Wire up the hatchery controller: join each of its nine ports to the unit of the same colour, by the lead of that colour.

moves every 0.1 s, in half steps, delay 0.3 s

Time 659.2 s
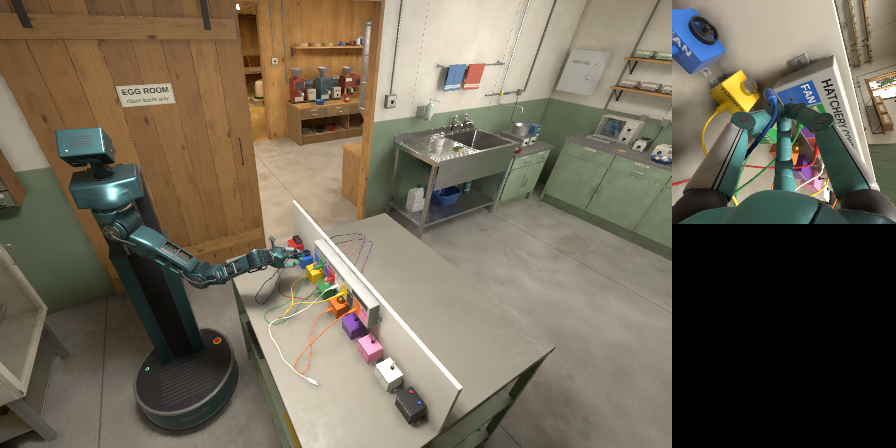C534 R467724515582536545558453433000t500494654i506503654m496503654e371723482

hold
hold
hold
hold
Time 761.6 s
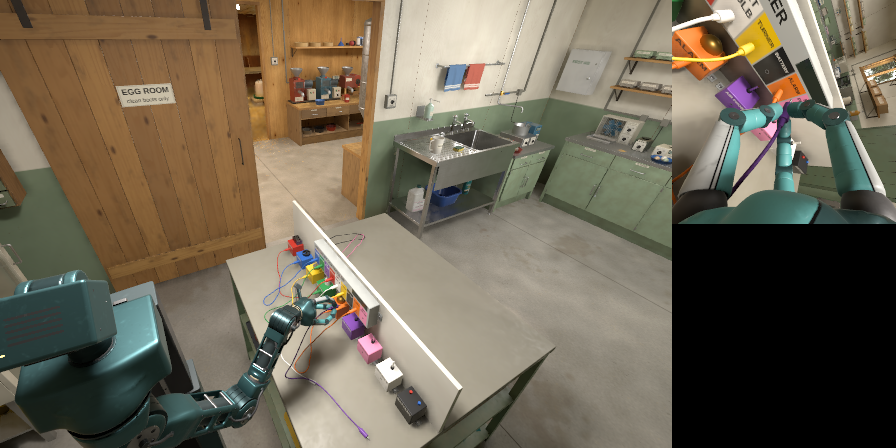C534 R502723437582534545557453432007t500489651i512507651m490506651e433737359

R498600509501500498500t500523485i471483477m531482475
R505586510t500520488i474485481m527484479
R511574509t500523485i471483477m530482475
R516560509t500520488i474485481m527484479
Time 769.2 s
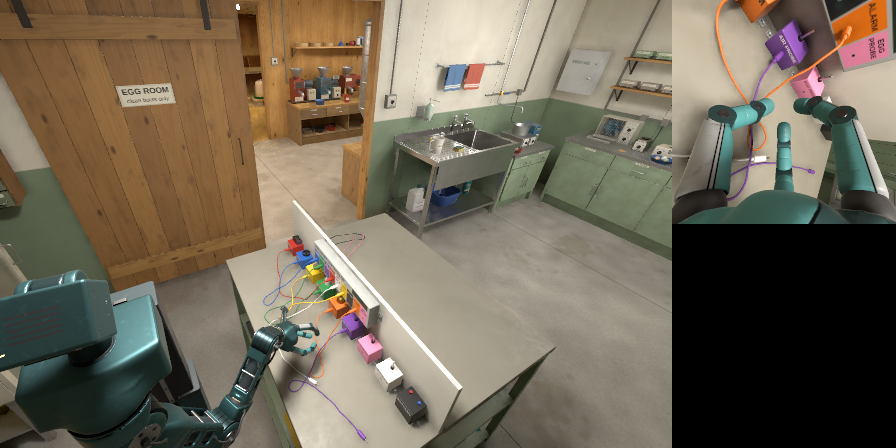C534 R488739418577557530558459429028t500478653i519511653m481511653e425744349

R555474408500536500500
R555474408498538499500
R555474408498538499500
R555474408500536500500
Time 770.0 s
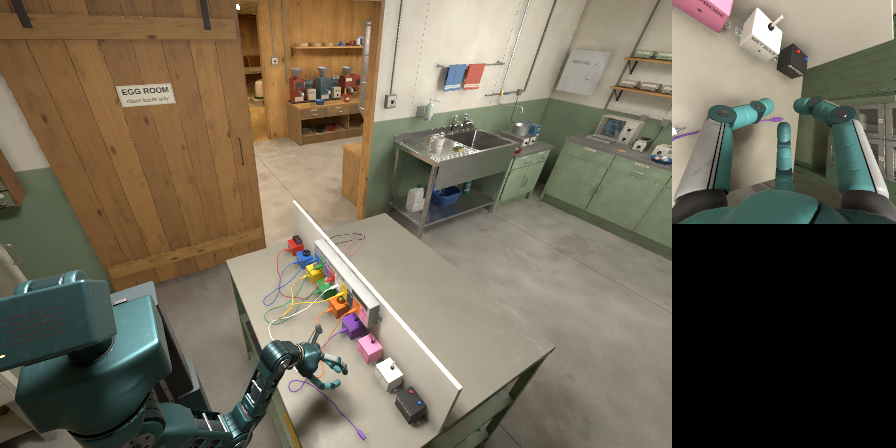C534 R511728377581557487514460410028t500478653i519511653m481511653e437741345

R556476406498536499500
R555474408500538500500
R555474408500538500500
R555474410500534500500
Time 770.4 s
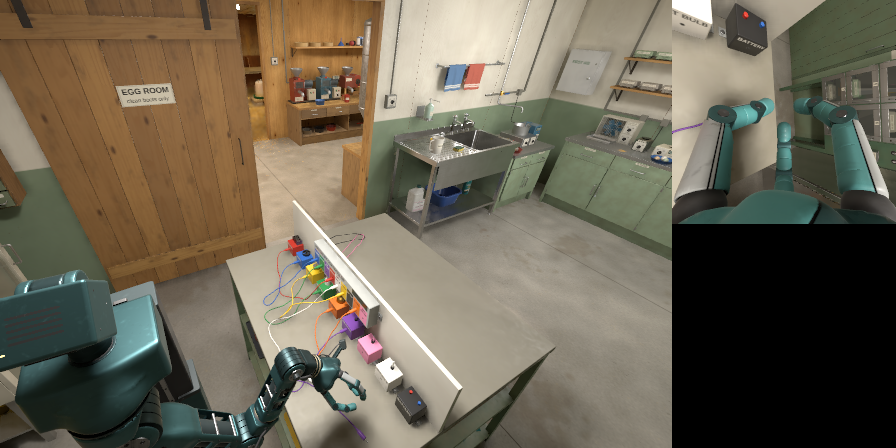C534 R523723357575557466490459409028t500478653i519511653m481511653e447737342

R548478422500530500500
R538482437498524499500
R520490464498514499500
hold
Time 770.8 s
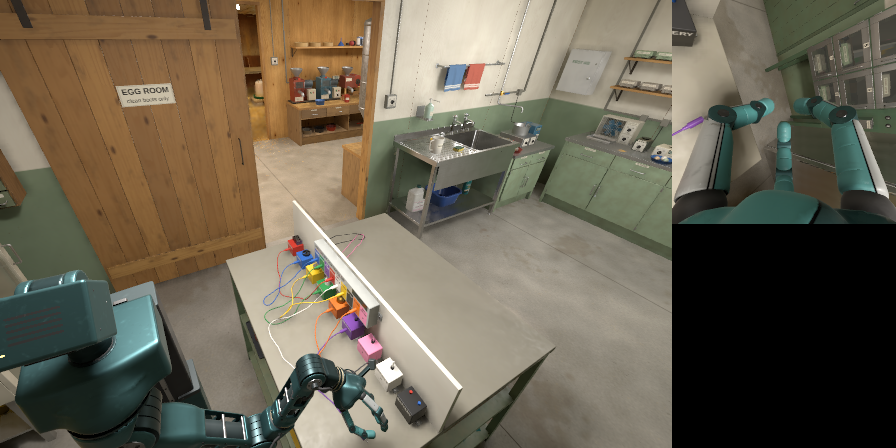C534 R535718337563558448467459415028t500478653i519511653m481511653e457730339

hold
R499500502
B499500500
B492500499
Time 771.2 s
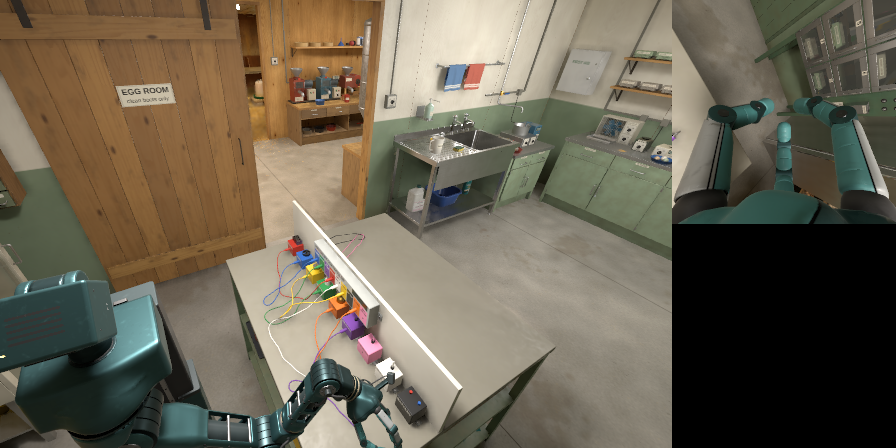C534 R538716330558557442459459418028t500478653i519511653m481511653e460728338

B480500497
B465500495
B453500493
B444500492
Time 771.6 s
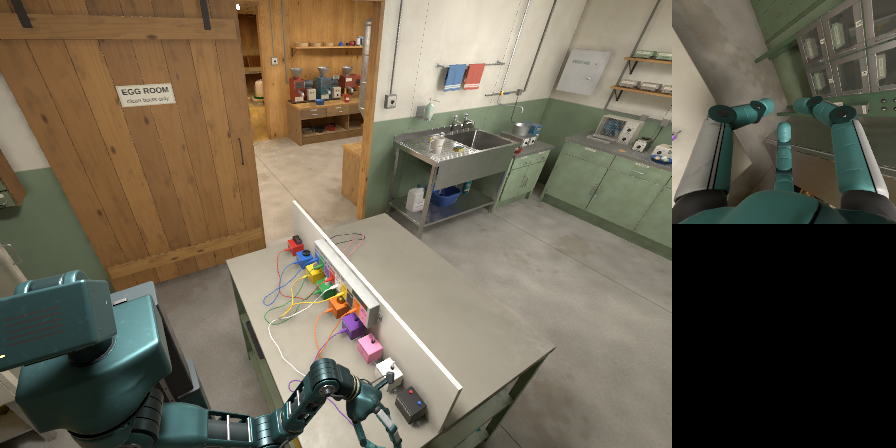C534 R538716331558557442459459418028t500478653i519511653m481511653e459729339

B439501491
B438501491
B442501492
B449500494
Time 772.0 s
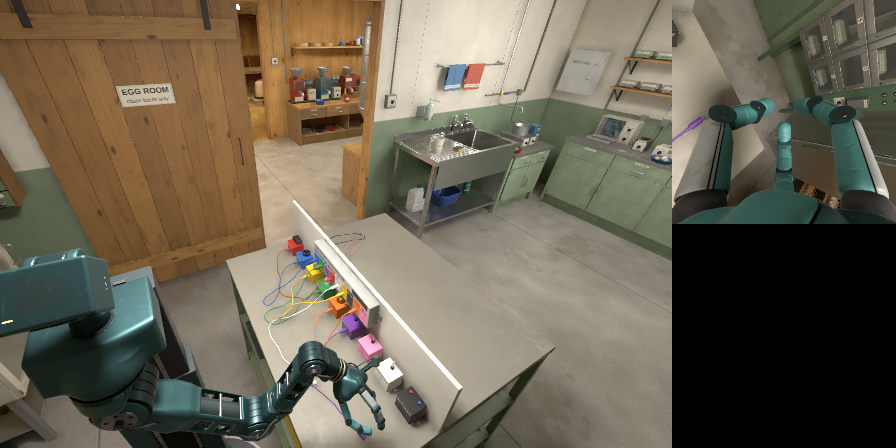C534 R526716347557557441458459419028t500478653i519511653m481511653e446729358

B459500495
B472500496
B487500497
hold
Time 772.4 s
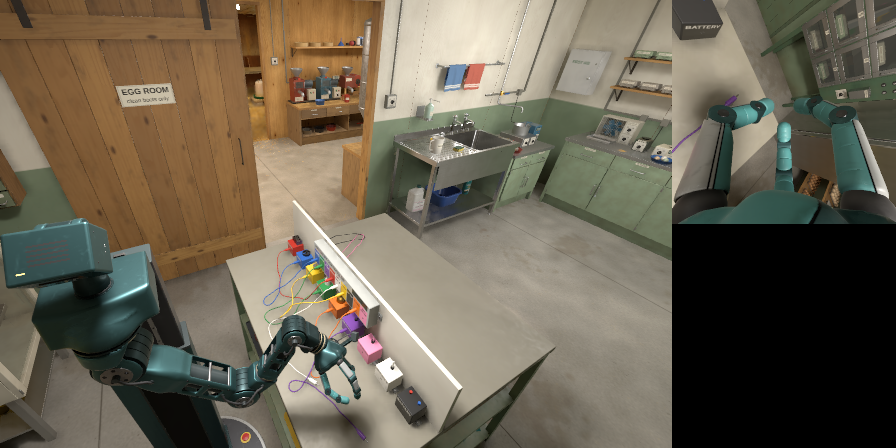C534 R515716363556557440456459420028t500478653i519511653m481511653e437729373

hold
hold
hold
hold
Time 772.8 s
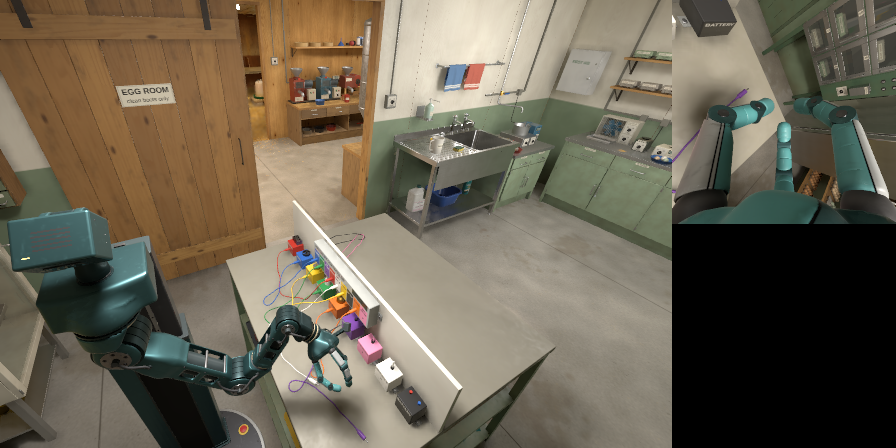C534 R512716368555557439455459421028t500478653i519511653m481511653e433729379

R497530503
R500564500
R500592500
R499604502
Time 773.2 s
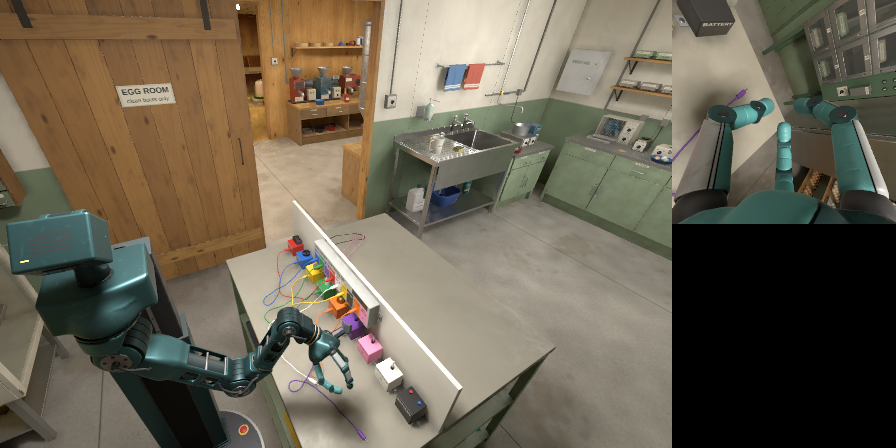C534 R512716368556557439455459420028t500478653i519511653m481511653e432730378

R496612505
R496610505
R497598503500498500500
R499578502
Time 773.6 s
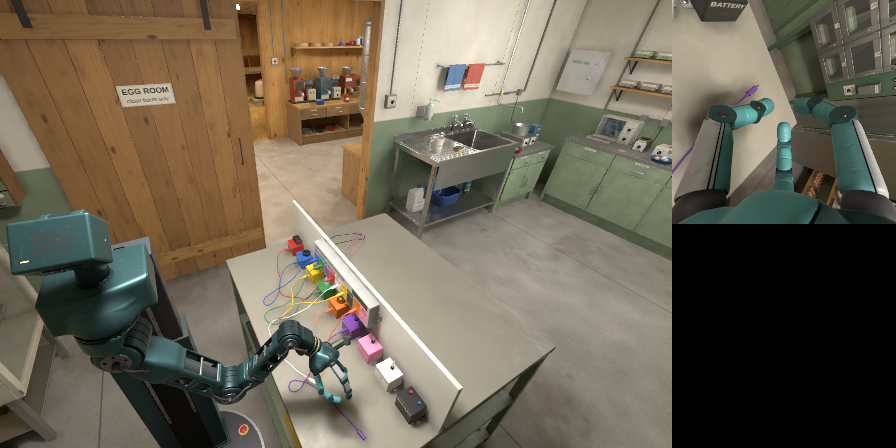C534 R512736368555557439455459421028t500478653i519511653m481511653e421739376

R499544502
hold
R500500500
hold
